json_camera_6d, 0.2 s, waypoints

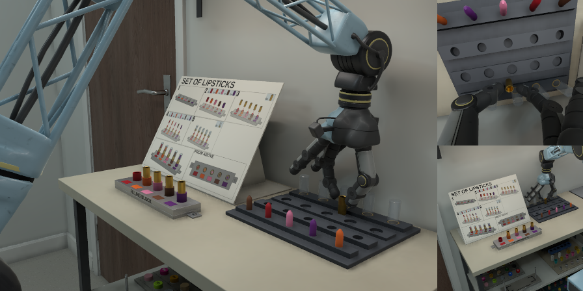R 252 94 861, -4 96 27, -45 -25 86, 24, tips 0 -25 176, 30 125 157, 0 23 178, -30 124 157. Camera 327, 0 -98 -21
{"arm": {"position": [0.252, 0.094, 0.861], "rotation": [-0.893, 0.087, -0.442, -0.448, -0.255, 0.857], "gripper": 0.024, "thumb": [0.000, -0.025, 0.176], "index": [0.030, 0.125, 0.157], "middle": [0.000, 0.023, 0.178], "ring": [-0.030, 0.124, 0.157]}}

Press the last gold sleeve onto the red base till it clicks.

{"arm": {"position": [0.252, 0.100, 0.863], "rotation": [-0.893, 0.092, -0.441, -0.449, -0.252, 0.857], "gripper": 0.015, "thumb": [0.000, -0.020, 0.176], "index": [0.030, 0.124, 0.157], "middle": [0.000, 0.018, 0.178], "ring": [-0.030, 0.124, 0.157]}}
